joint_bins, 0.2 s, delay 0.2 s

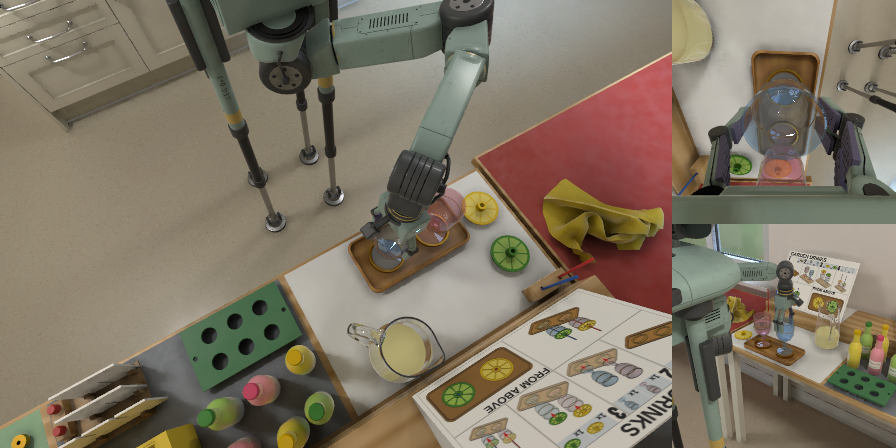R joints -68 103 80 117 73 92 33, 642 49 153, 0 0 -100, -100 -10 0, 81. Torso joints 604. Base. Camera 841 -172 905, -34 15 -93, 44 90 -1

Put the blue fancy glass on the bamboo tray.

128 127 129 128 129 127 128 153 128 128 128 128
